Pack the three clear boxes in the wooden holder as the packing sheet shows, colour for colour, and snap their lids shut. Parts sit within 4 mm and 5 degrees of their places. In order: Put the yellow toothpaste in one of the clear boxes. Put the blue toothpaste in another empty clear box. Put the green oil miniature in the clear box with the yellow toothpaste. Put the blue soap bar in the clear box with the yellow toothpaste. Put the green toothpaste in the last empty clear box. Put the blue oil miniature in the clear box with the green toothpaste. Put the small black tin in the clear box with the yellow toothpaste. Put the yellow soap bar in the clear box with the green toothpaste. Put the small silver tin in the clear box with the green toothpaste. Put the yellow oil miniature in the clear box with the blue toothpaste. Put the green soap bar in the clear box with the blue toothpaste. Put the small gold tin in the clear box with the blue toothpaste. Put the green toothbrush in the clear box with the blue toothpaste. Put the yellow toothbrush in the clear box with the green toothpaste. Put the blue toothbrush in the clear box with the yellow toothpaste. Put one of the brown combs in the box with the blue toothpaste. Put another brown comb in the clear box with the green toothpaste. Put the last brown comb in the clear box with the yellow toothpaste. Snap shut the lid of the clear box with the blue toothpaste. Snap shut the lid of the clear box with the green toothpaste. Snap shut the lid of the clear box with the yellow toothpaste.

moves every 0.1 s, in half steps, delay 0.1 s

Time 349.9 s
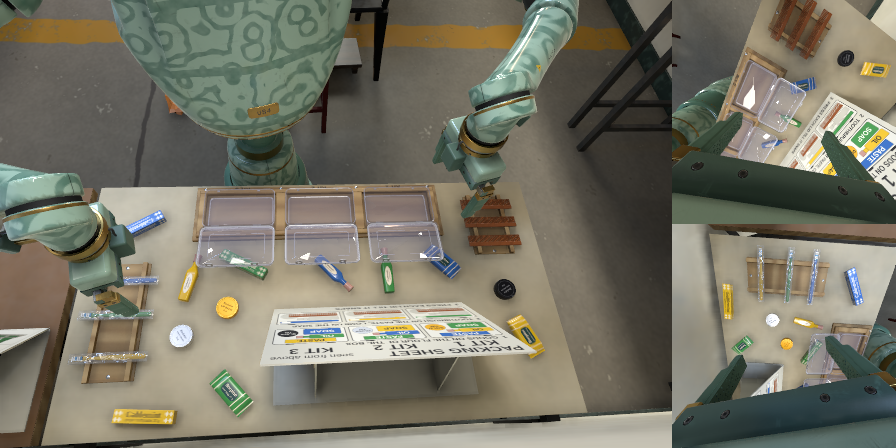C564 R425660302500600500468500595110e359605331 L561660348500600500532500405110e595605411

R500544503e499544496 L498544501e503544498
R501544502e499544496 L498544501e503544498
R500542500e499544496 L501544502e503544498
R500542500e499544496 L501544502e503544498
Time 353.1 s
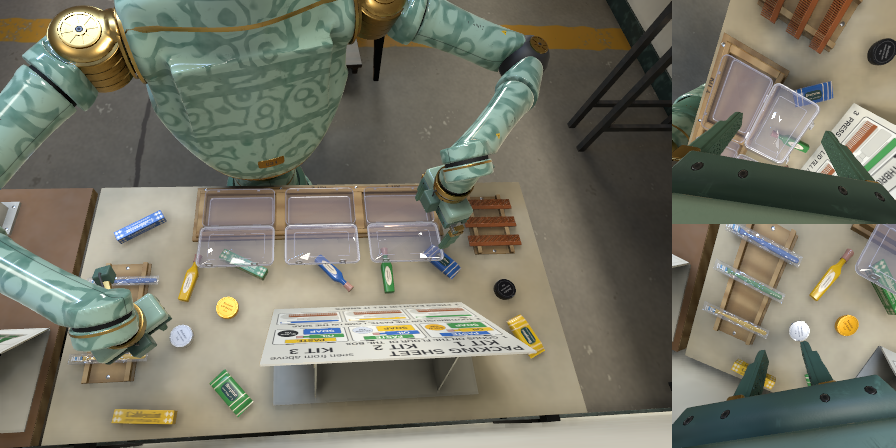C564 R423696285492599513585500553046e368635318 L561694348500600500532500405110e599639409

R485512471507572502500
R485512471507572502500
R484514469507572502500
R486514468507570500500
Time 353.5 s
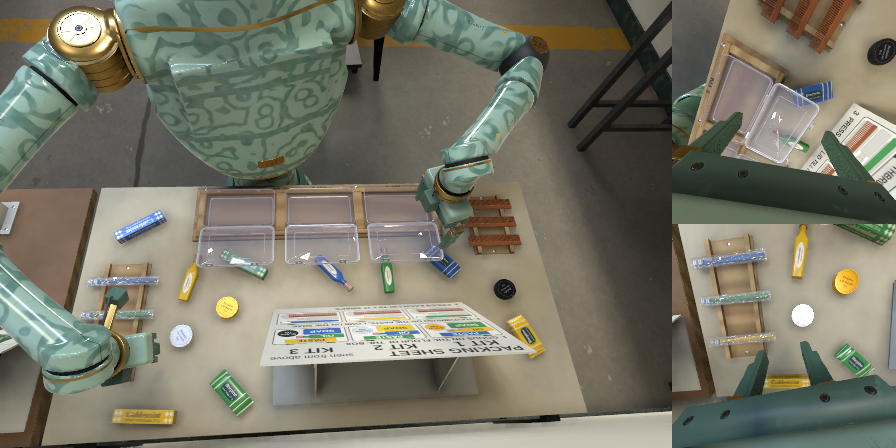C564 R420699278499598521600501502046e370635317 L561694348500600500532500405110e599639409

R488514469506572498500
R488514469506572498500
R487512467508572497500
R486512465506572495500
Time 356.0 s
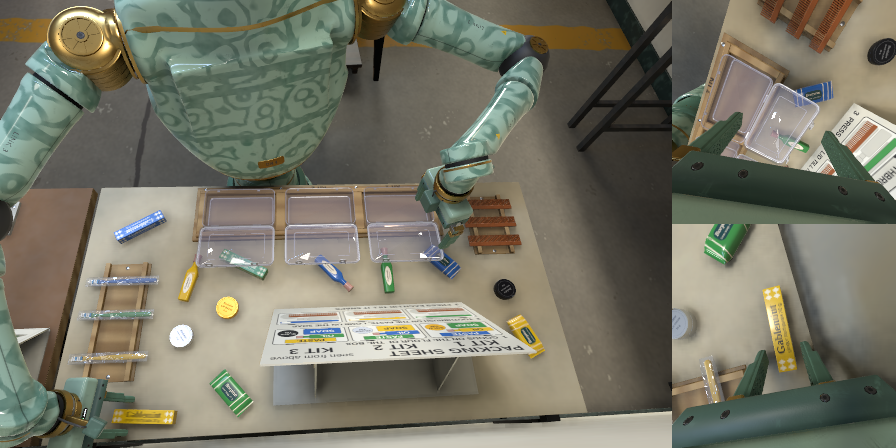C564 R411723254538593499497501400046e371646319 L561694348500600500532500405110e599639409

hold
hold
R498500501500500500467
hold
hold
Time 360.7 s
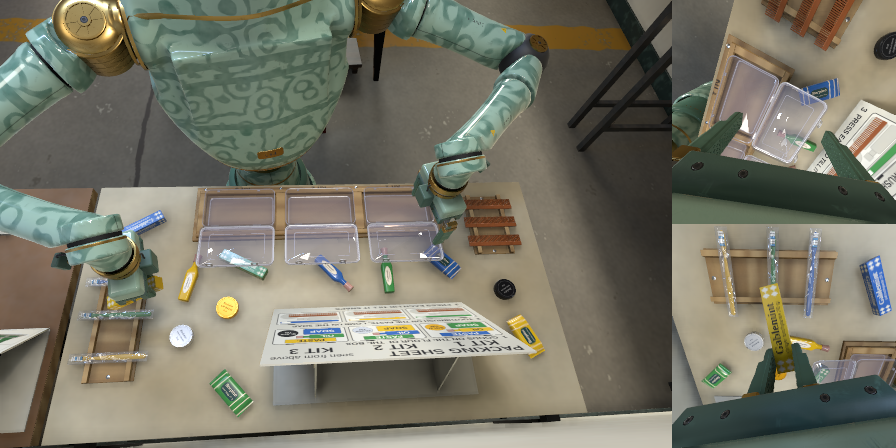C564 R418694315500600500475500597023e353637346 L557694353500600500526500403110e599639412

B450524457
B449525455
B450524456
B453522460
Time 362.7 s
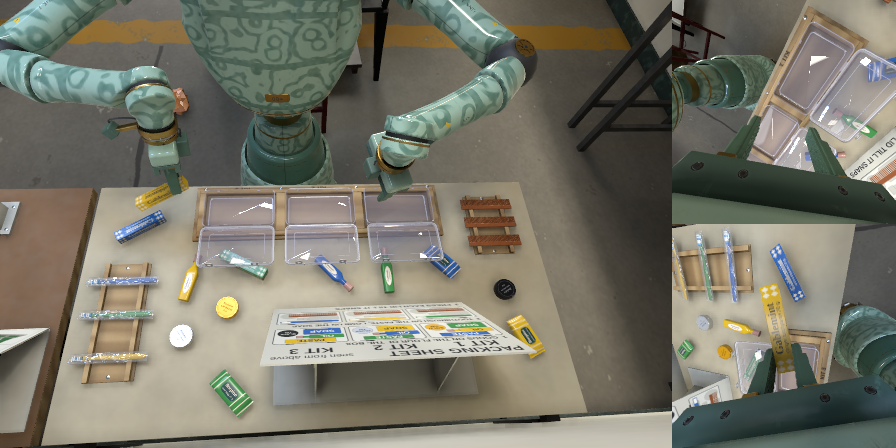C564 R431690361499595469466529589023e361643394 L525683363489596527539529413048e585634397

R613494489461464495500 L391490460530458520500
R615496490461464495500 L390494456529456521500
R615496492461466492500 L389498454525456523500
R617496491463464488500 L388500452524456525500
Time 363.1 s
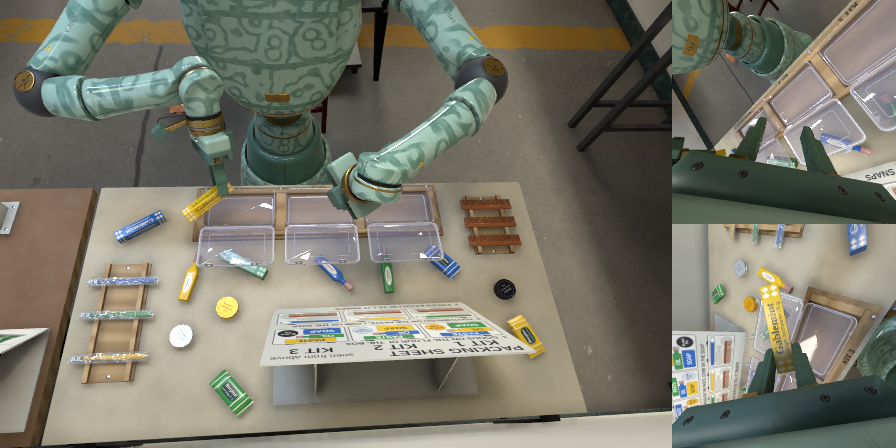C564 R455689359513582445447553566023e376653387 L502682354465585540557553438048e568636386

R618498493463464485500 L388502452522456529500
R609502494466466486500 L395504455518458527500
R573508490477478490500 L426510476509472518500
R533514484 L463516498502488509500
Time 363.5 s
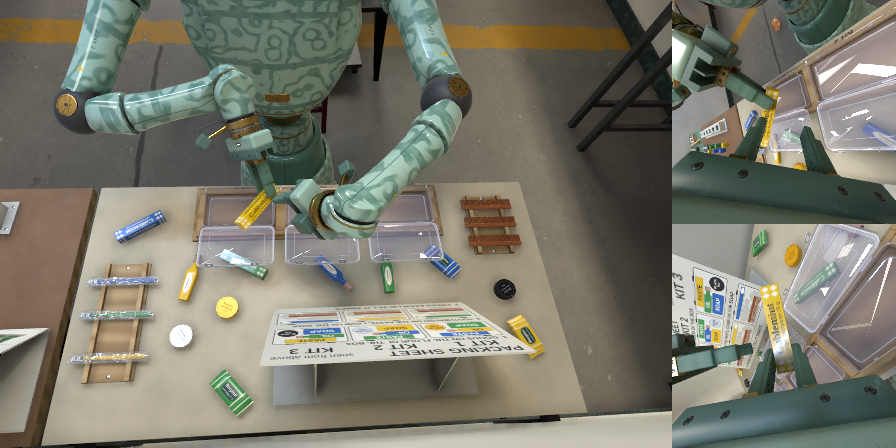C564 R477690356533567433440570540023e387660386 L481683346442571539561570463048e556642382

R509512488 L486512505
L497506502
hold
hold
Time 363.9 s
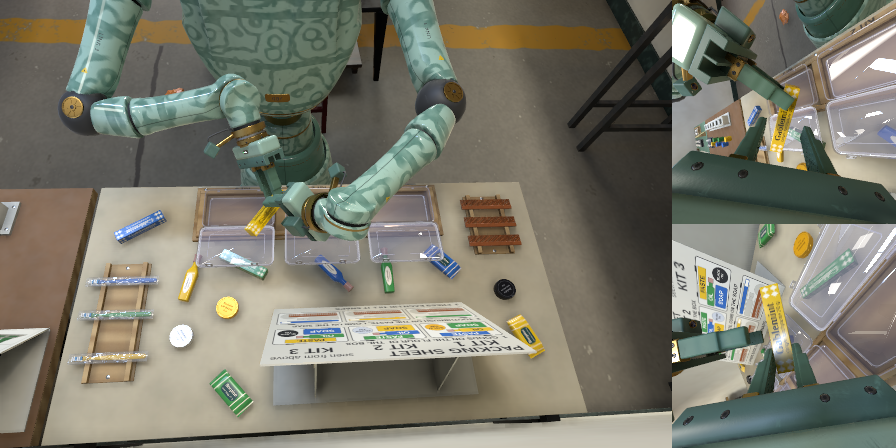C564 R478691355534566433441570539023e387661386 L479685346440571538560571463048e556643383

hold
hold
hold
R500498503 L500498503
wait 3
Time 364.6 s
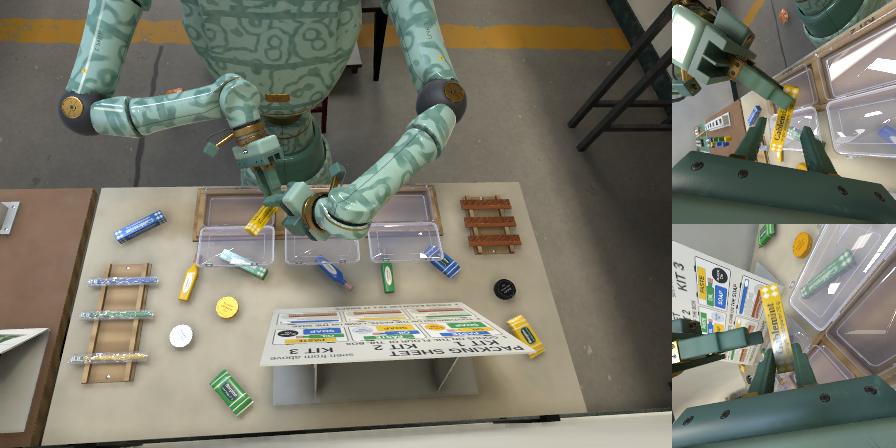C564 R478691355534566433440570539023e387661386 L479685346440571538560571463048e556643383

L482518509
L465534517
L468532517
L483514508
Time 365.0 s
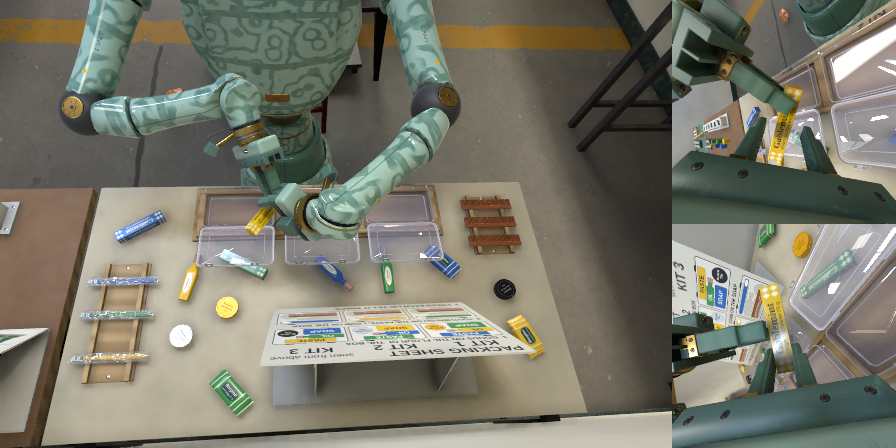C564 R478691355534566433440570539023e387661386 L474690349440571538560571463048e553647383

L495506504
hold
hold
L500498500500500500462
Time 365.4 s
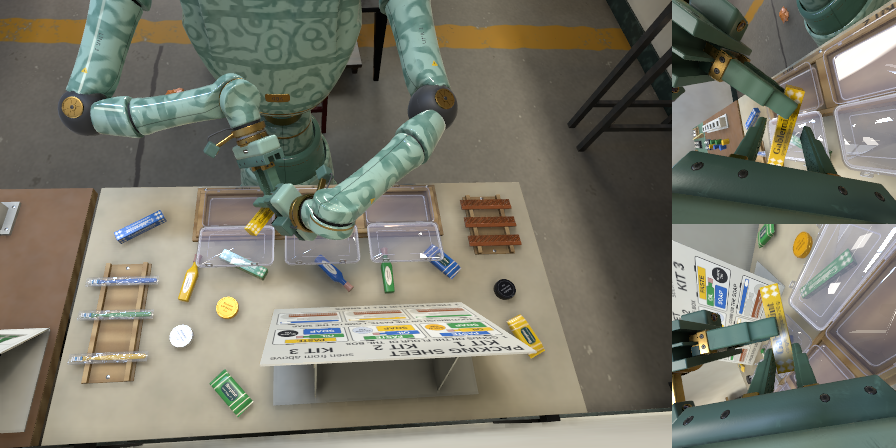C564 R478691355534566433440570539023e387661386 L473691349440571538560571463048e553647383

hold
hold
hold
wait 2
R500500500500500500517
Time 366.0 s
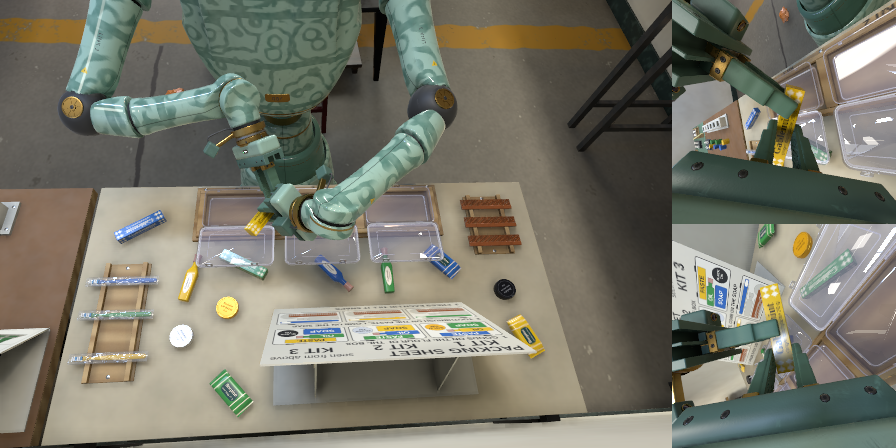C564 R478691355534566433441570539023e387661386 L473691349440571538560571463020e553647383

hold
hold
hold
R494490512
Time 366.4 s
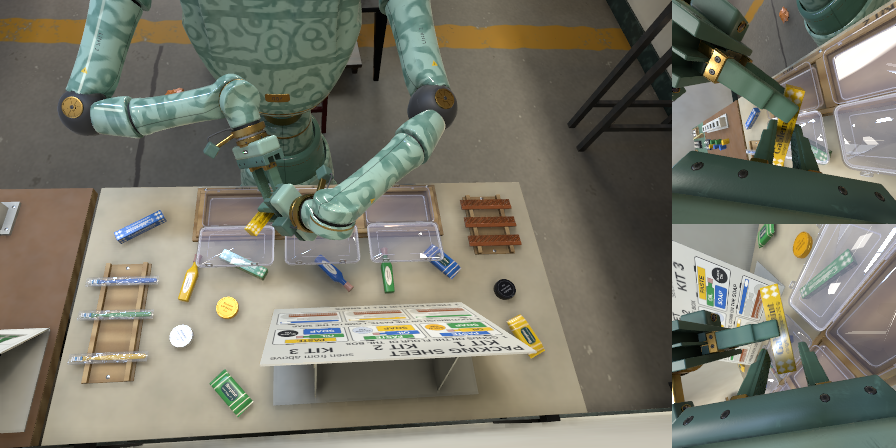C564 R478691355534566433441570539040e387661386 L473691349440571538560571463020e553647383

R485472529
R478460540
R477458543
R457472533509510506500
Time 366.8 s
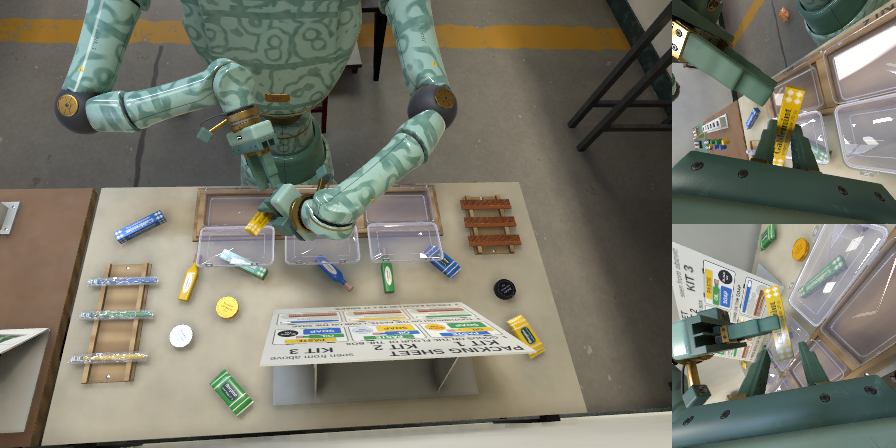C564 R474684362535566433441570539040e385660386 L473691349440571538560571463020e553647383

R421498512529528511500
R394518500542542516500e463468501
R386522499549548515500
R387520501553548513520 L490498510494514492500
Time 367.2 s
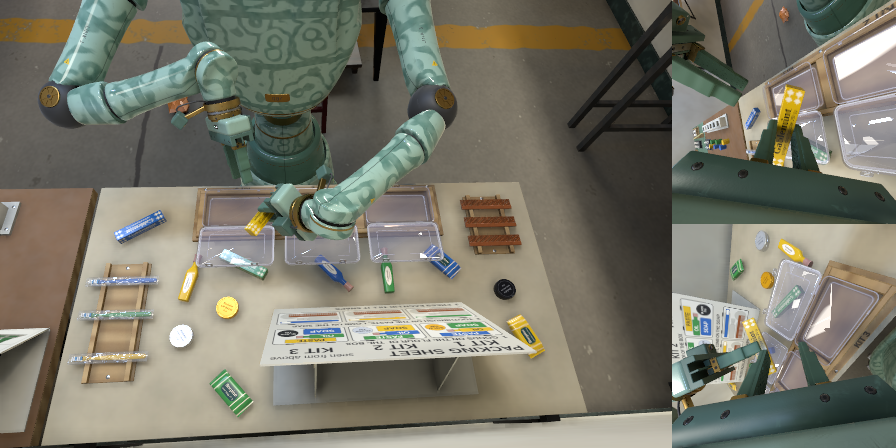C564 R454686364512584447450551570040e377654387 L473691349440571538560571463020e553647383

R388520502554548509500 L472496526483536478500
R390518504552550503500 L457498536473550468500
R391516506553550497500 L452502536467554467500
R395514505546542495500 L457514533462556471500
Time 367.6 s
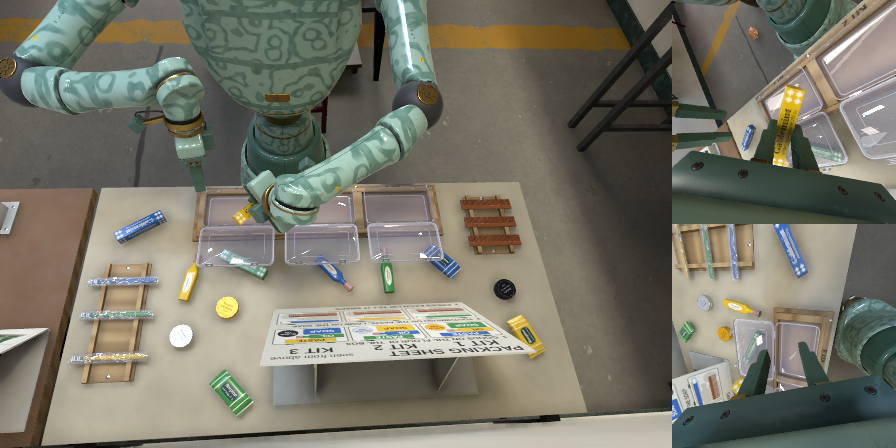C564 R434689365498597477475522594040e367647390 L467691354463584540557554438020e544642380

R399514499536534495500 L462530529461556475500
R399514497524522495500 L465542524459554479500
R398512495 L468550517458554484500
R421508495501502502500 L473546513461548489500
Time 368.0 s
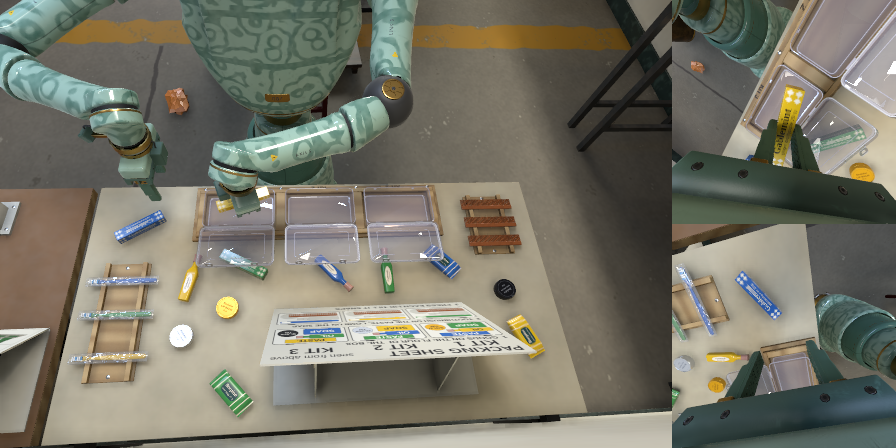C564 R410693364501600500496500600060e350641406 L458699360495598518527519406020e527640379

R460504498 L479538509470538493500
L488526504479526496500
L492516503487516500500
L495508504493508500500
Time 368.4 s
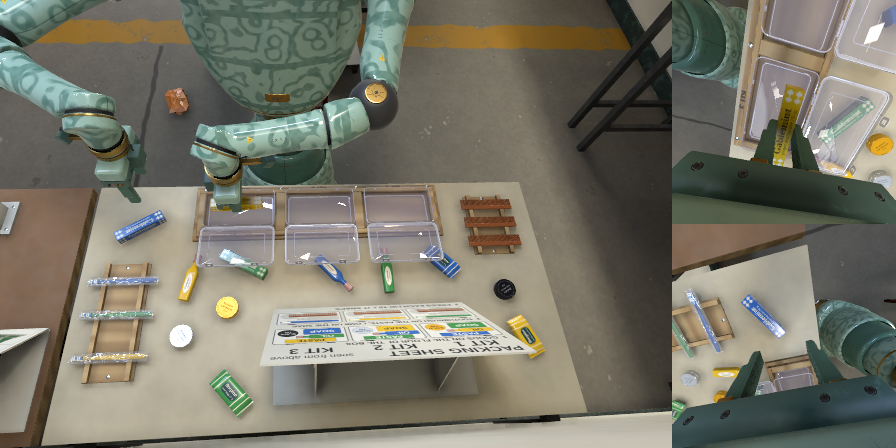C564 R405694364500600500496500600060e348640409 L455705361500600502506502400020e524643380

hold
hold
hold
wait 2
L501526494
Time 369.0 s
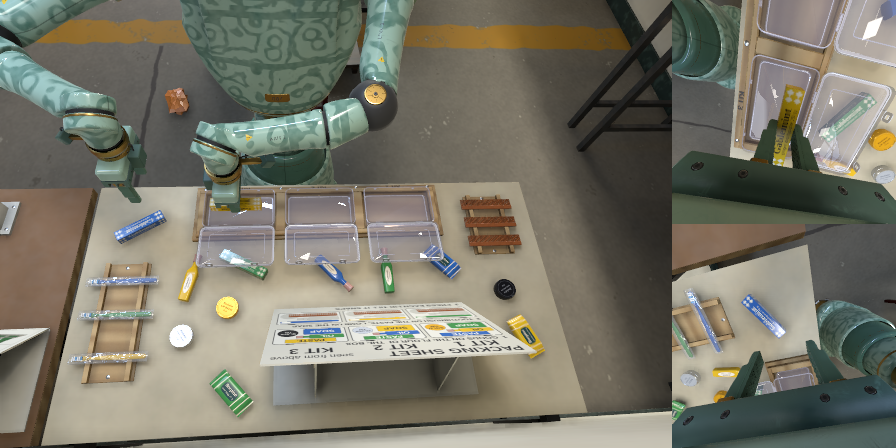C564 R405694364500600500496500600060e348640409 L454706361500600501505501400020e524643380

L501552489499500498500
L501560492
L499552496
L500534500
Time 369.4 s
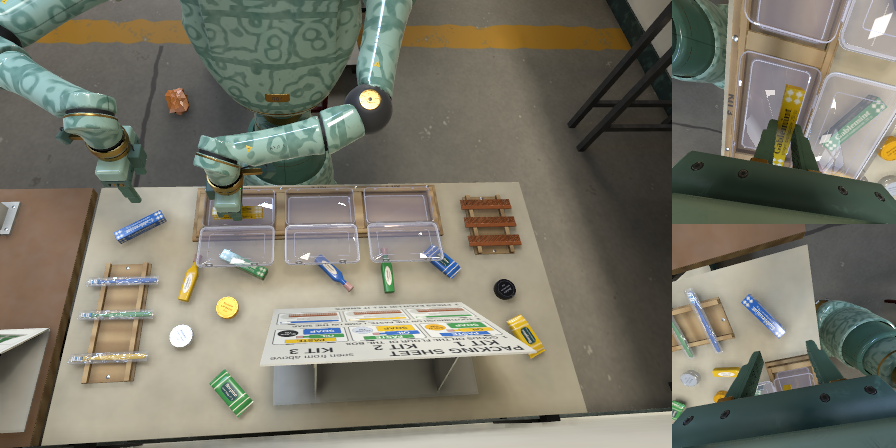C564 R405694364500600500496500600060e348640409 L455716360501600500505500400020e521650383

L501516502498500501510
L501506502498500501505
L500498500
L500476500
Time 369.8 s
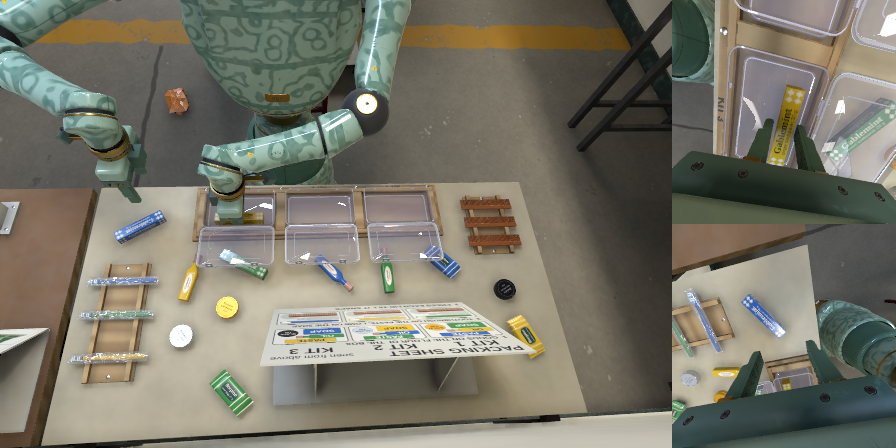C564 R405694364500600500496500600060e348640409 L455720360500600500505500400025e521651383

L499458506
L499466526
L498486544
L498498534
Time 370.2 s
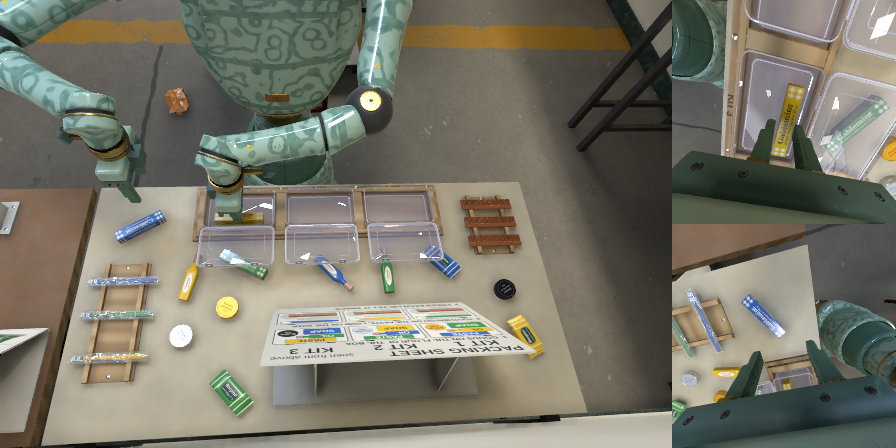C564 R405694364500600500496500600060e348640409 L454713363500600499505499400025e524648382

hold
hold
L500500500502500499475
hold
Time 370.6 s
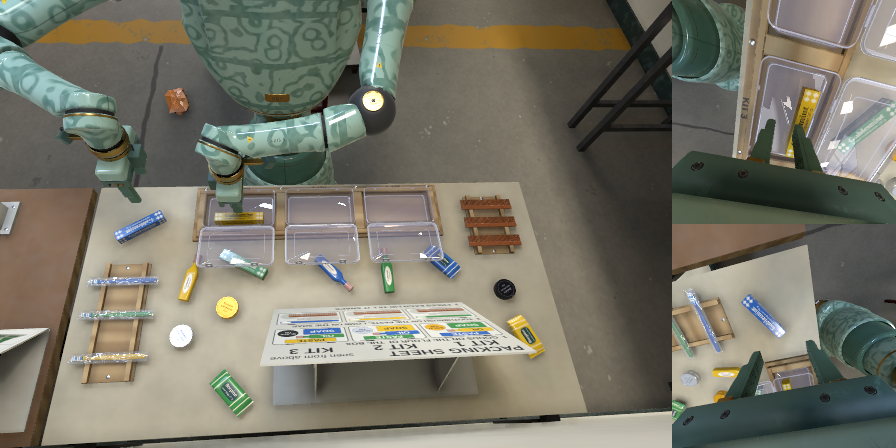C564 R405694364500600500496500600060e348640409 L454714366500600499505499400025e524648382

hold
hold
L501504502
L501526502
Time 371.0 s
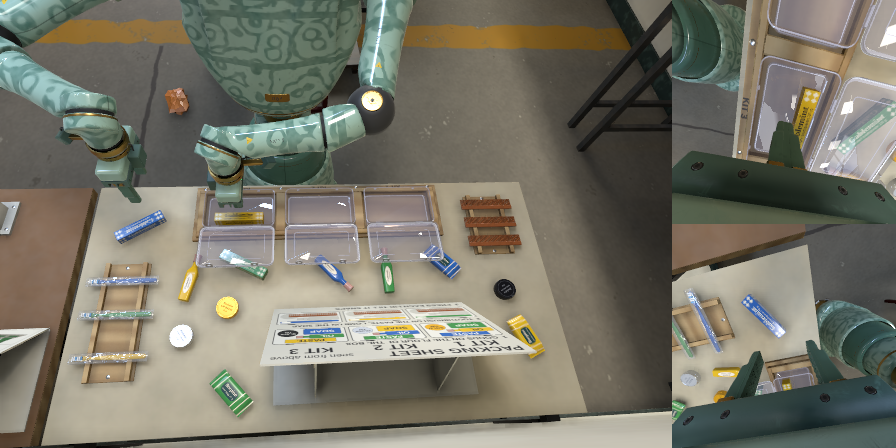C564 R405694364500600500496500600060e348640409 L454714366501600500505500400000e523648382

L500548500
L500538493
L501512484
L501500482
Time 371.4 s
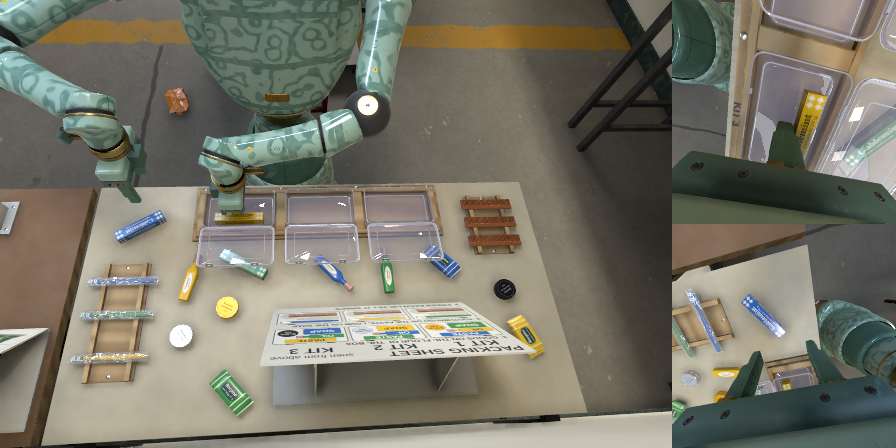C564 R405694364500600500496500600060e348640409 L454721364501600500505500400000e522652384

L501498482
L502498486
hold
L501492502
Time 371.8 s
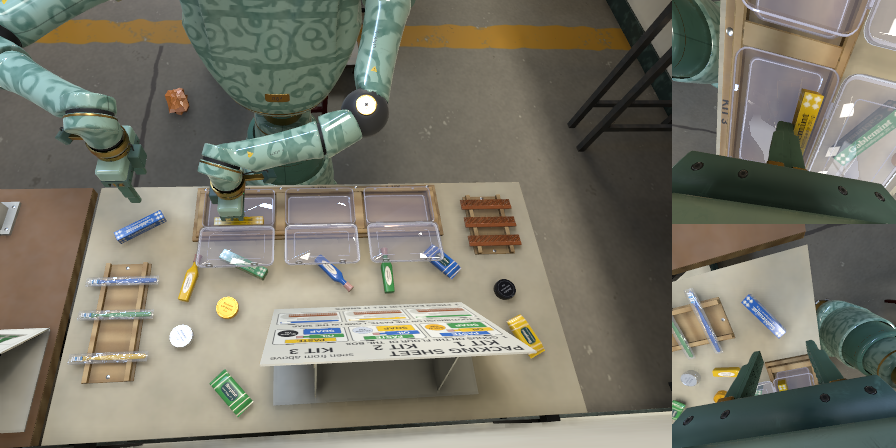C564 R405694364500600500496500600060e348640409 L454721361501600500505500400000e521652384

L499488506
L499490506
hold
hold
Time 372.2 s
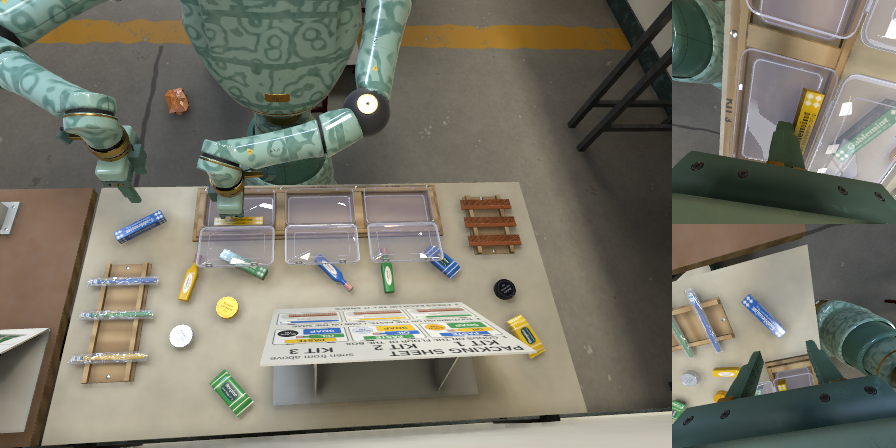C564 R405694364500600500496500600060e348640409 L454719362501600500505500400000e522651383

hold
R480520480500478500500e502518506 L501464502
R461540459500456500486 L506428501
R452550451500448500500 L528414504
R455548451500450500500 L556420507
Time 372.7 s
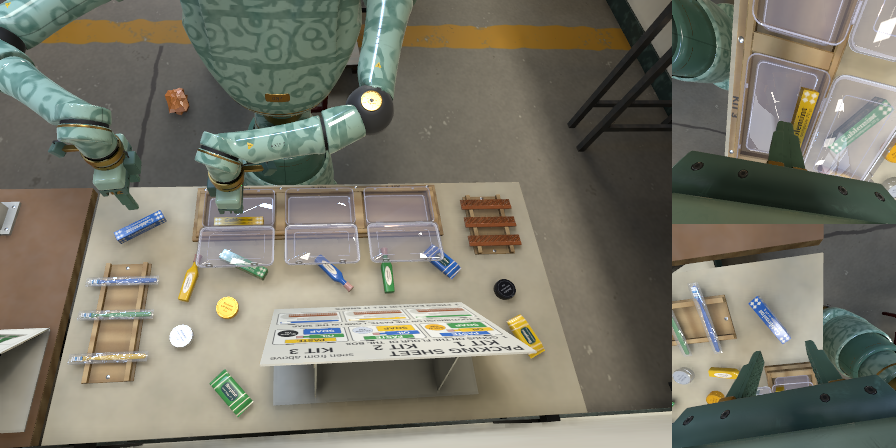C564 R399699358500600500476500597046e349644410 L455710362501600500505500400000e526644380

R464538460500458500500 L577428509
R472528471498468501500 L586436510500500500540
R480518480498478501500 L593452512502500499540
R486512488498486501500 L598466513502500499540
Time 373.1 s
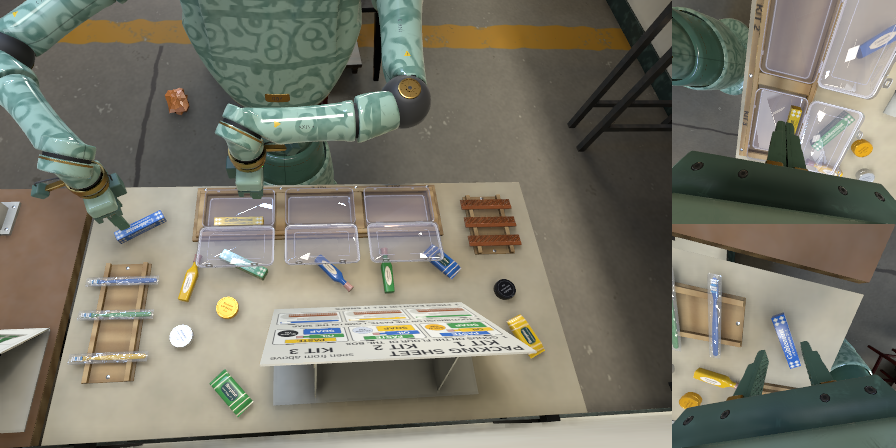C564 R392707351500600501450499587046e350648409 L471695364500600499505499400030e545635379

R495504494 L605480513502500499519
L607492514e599498530
L607498514e598504539
L607500514e592502545
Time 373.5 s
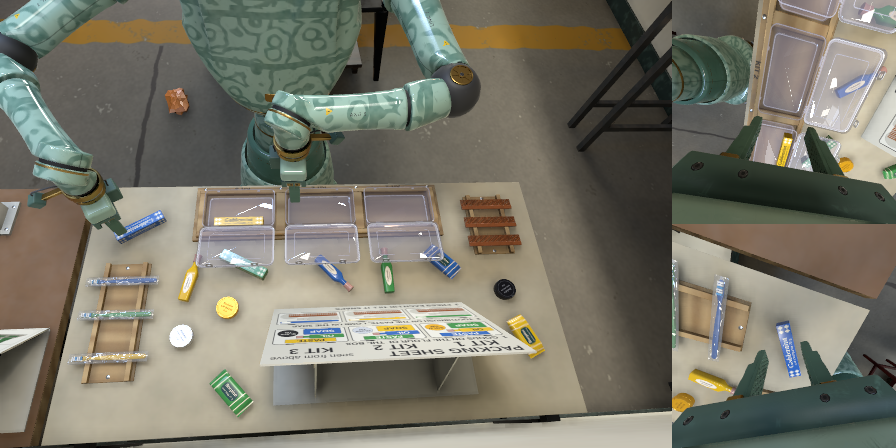C564 R391708349500600500446499584046e351648409 L493692366500600499505499400060e566634385

L605500513
L605500513
L607500514
R500500500 L608500513
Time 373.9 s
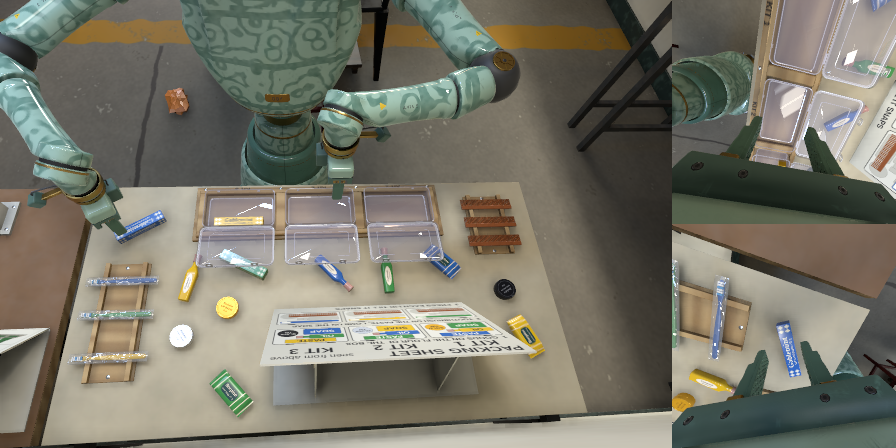C564 R391708349500600500447500585046e351648409 L515692369500600499505499400060e585633397

L608504513
R500500500500498500500 L607504514
L604506514
L598506513
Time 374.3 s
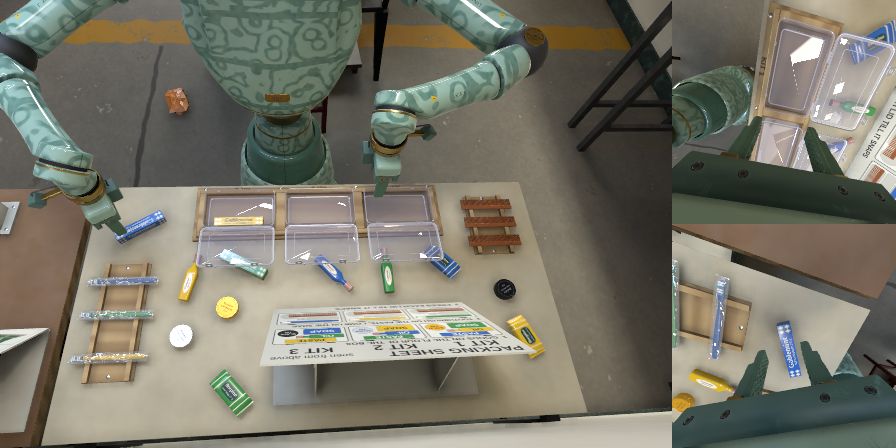C564 R391708349500600500446500584046e351648409 L538692371500600499505499400060e599632414

L562504508
L522500503
R498500501
hold
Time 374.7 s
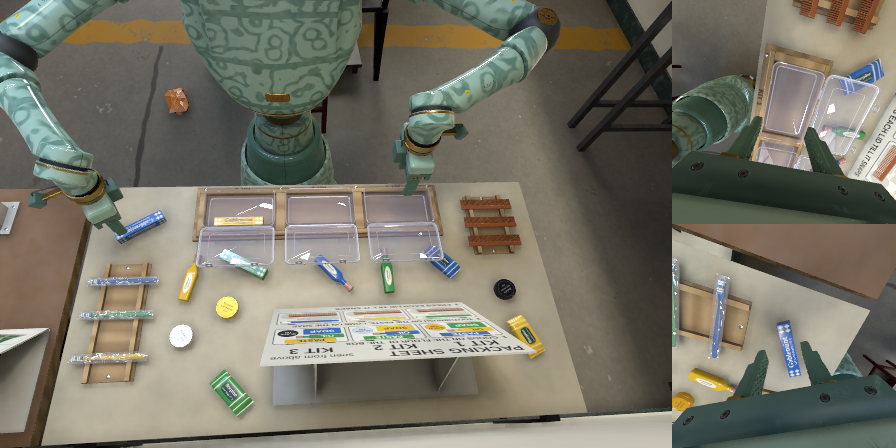C564 R391708349500600500446500584046e351648409 L549693373500600500505500400060e603632420

hold
hold
R500498500 L498500501
R500498500
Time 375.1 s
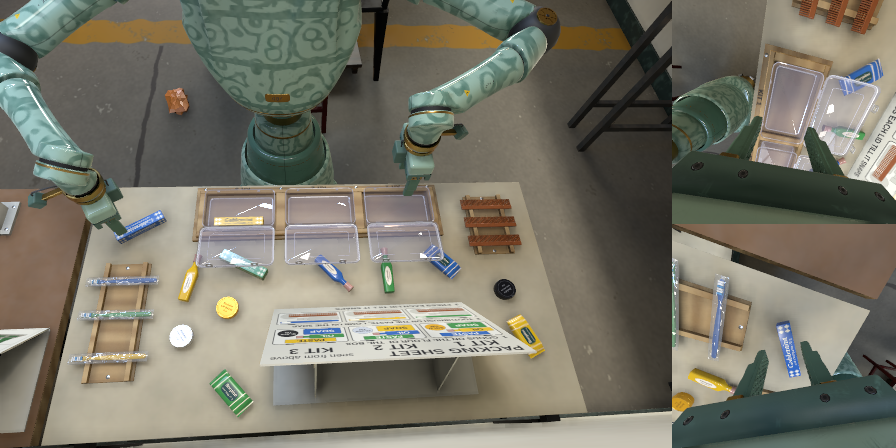C564 R391708349500600500446499584046e351648409 L549693373501600500505500400060e603632420

R501498502
hold
hold
hold
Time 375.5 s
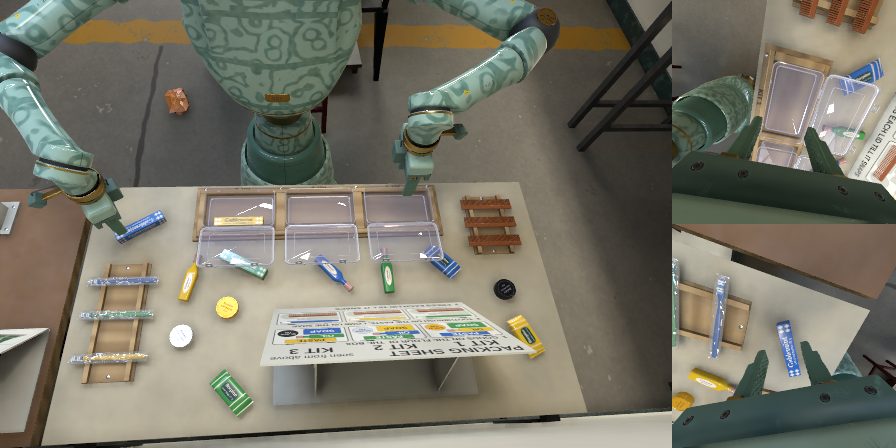C564 R391708350500600500446500584046e351648409 L549693373501600500505500400060e603632420

R501524504500502500500
R500550507
R500564507
R500560503
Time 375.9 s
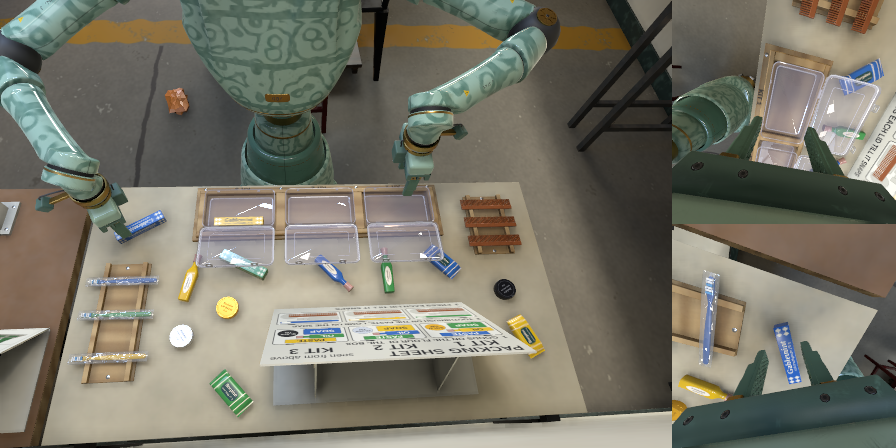C564 R391717351500600501447499585046e352652410 L549693373501600500505500400060e603632420

R500544503
R501526502
R498510501
hold
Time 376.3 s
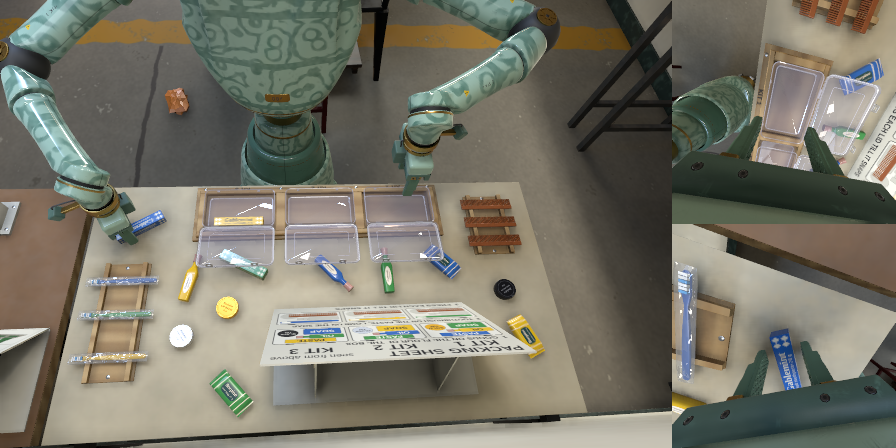C564 R391723351500600501446499584046e353655410 L549693373501600500505500400060e603632420

R500500500
R500500500500502500467
hold
hold
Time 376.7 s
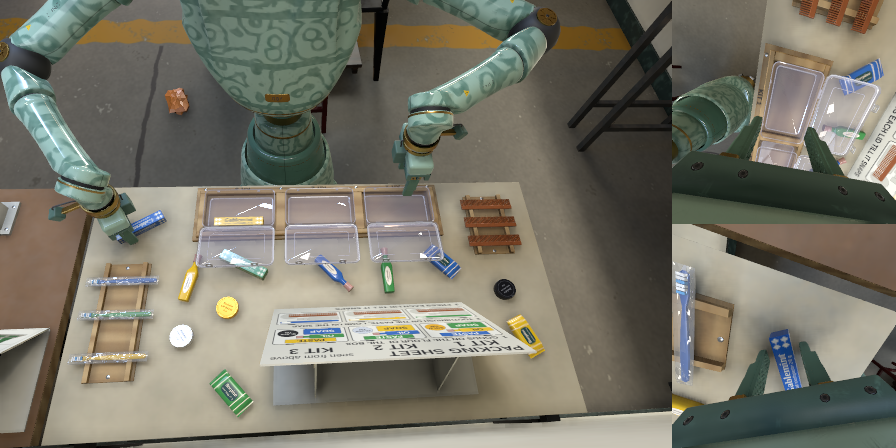C564 R391724351500600501447499585024e353655410 L549693373501600500505500400060e603632420

hold
R501500502
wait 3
R500476500
R503450500497498500500
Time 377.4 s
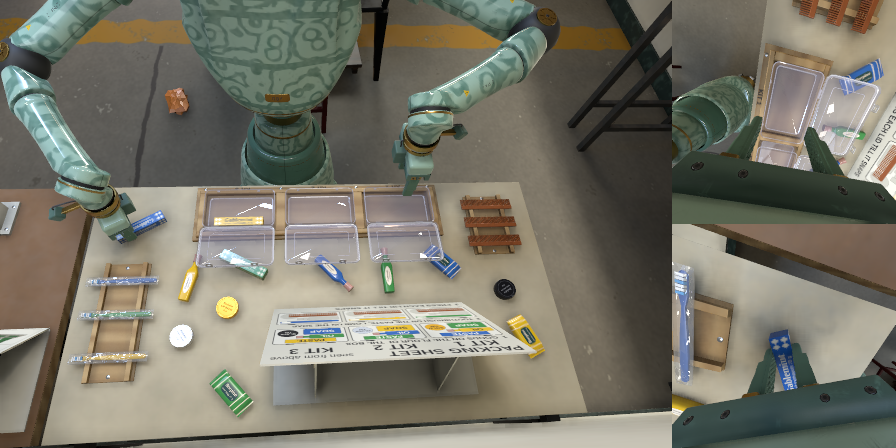C564 R391722351500600500447499585023e353654410 L549693373501600500505500400060e603632420

R520428503490492493500
R541416504483488488500
R552412505481486485500
R558414506479486483500 L496496501503496500500
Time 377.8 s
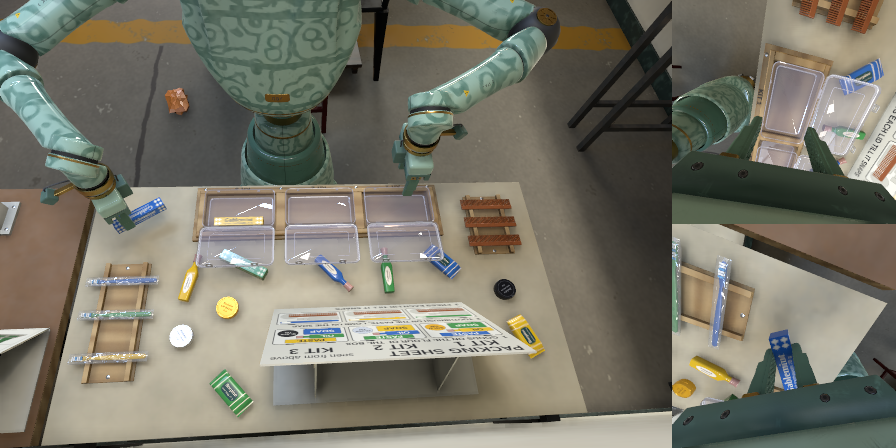C564 R398705351507599489442513580023e348648413 L549693373501600500505500400060e603632420

R567424509481484482500 L462478496515482503500
R579434510481484482500 L426460492526466505488
R589452510481486482500 L405454487533458507500
R597468511481486482500 L400462488534456509500
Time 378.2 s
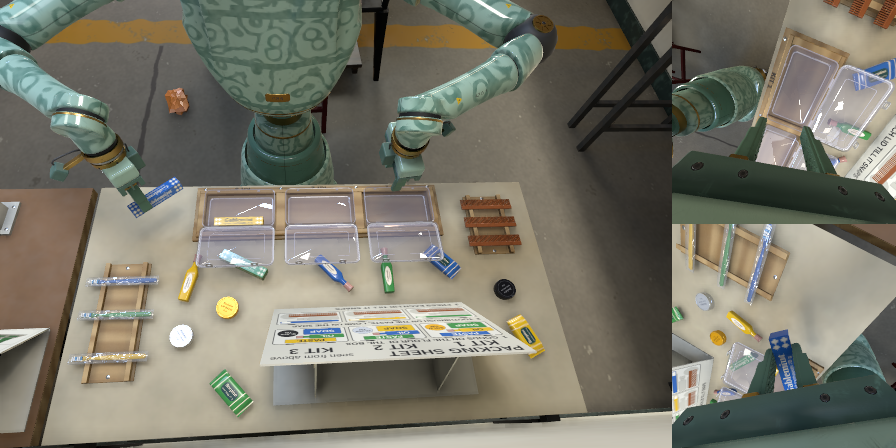C564 R414691353521595477436531570023e348646412 L536687371496599516525516405048e595629407

R605480515481484482500 L395472487534458512500
R606490517481484479500 L393482486532458516500
R605496518483486478500 L389490484530456520500
R603498517483486478500 L389496484529456521500
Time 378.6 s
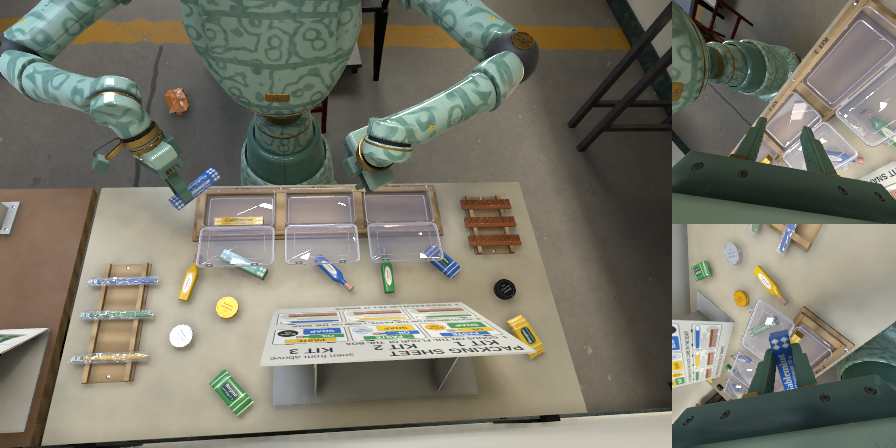C564 R437689356537587468435549558023e354654408 L513682368478591535550542424048e582628393

R605498518483486478500 L388498482525458523500
R605500518483486478500 L387500481523456527500
R605500518483486478500e556562495 L387500478522456529500
R599502517484486479500e557560499 L394502480519458528500
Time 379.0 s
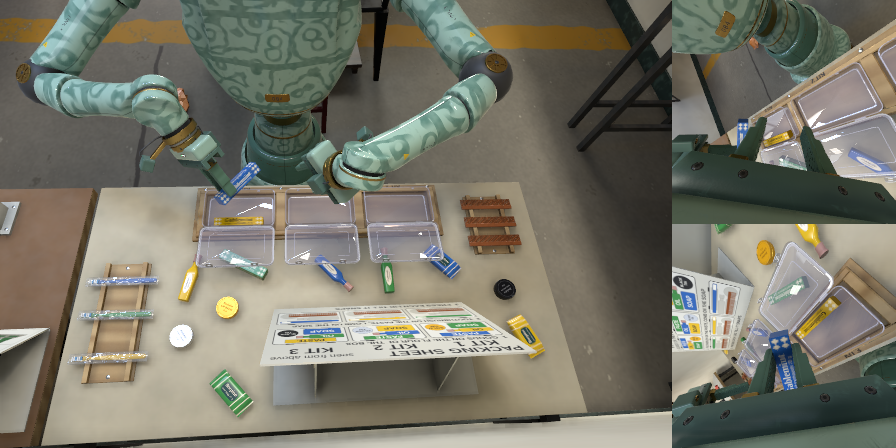C564 R459689359553576462438565544023e365666405 L489682364451577541561564453048e571635387

R569510505490490487500e544544502 L427510490510474520500
R536518495 L464516502
R514514495 L486512505
L496504505498498501500
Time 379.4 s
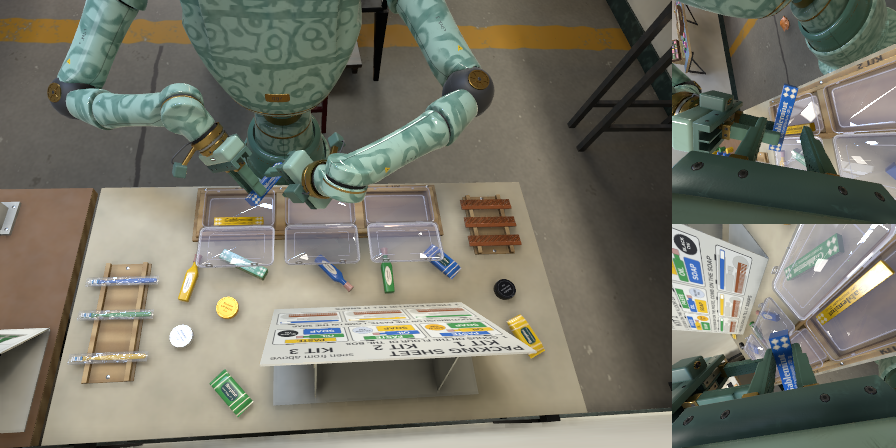C564 R469691359559571462440570538023e372672405 L478685363440571538560571463048e567640387

L501500502
hold
hold
hold
hold
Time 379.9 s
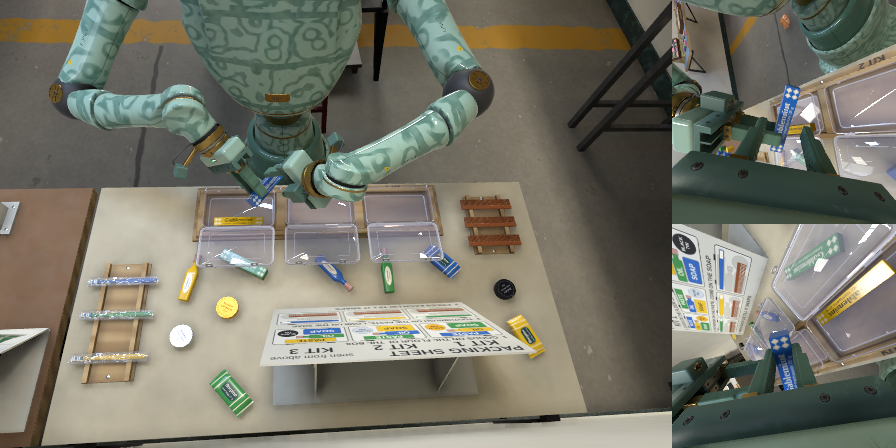C564 R469691359559571462440570538023e372672405 L478685363440571538560571463048e568640387

L482520509498502501500
L465536514497502502500
L470532513
L483516508
